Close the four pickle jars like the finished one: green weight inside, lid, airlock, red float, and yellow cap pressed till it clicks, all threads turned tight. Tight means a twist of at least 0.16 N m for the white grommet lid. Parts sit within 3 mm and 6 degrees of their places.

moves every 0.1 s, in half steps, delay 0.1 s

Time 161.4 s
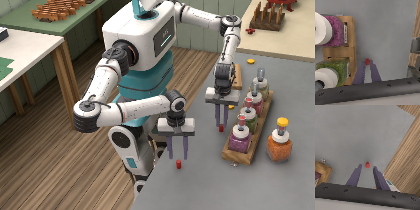C537 R502762511500600500401500510043e433683482 L549768560500600500404500526018e567691632

L507442507
L514426514
L527416524
L540416536500500500500
L550422546e519456549
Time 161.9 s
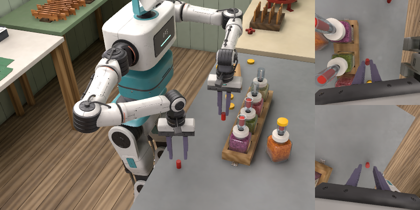C537 R502762511500600500401500510043e433683482 L553751563500600500404500527018e570683636

L555430553e518458556
L560436556
L565440560
L566444561
L566448561
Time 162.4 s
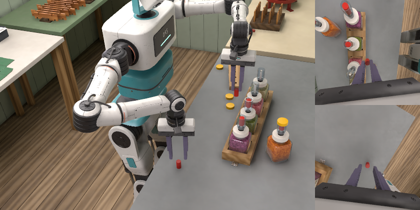C537 R502762511500600500401500510043e434682482 L568732577500600500404500526018e574673652

L569452561
L569452564
L569454564e498478551
L569460564e496480547
L563478558e498492540
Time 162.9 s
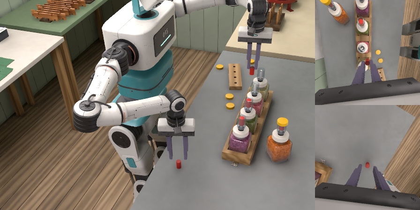C537 R502762511500600500401500510043e434683482 L587718595500600499404500526018e575668667

L553498549
L532516528
L510526510
L500518500
hold
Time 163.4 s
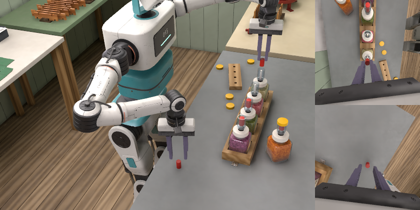C537 R502762511500600500401500510043e434682482 L598719605500600500404500526018e575669675

hold
hold
L499522499
L500544500
L501548501
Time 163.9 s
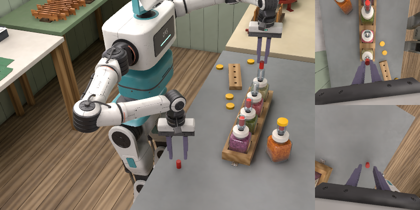C537 R502762511500600500401500510043e434682482 L597722605500600500404500526018e575670675

L500538500
L500522500
L500508500
hold
hold
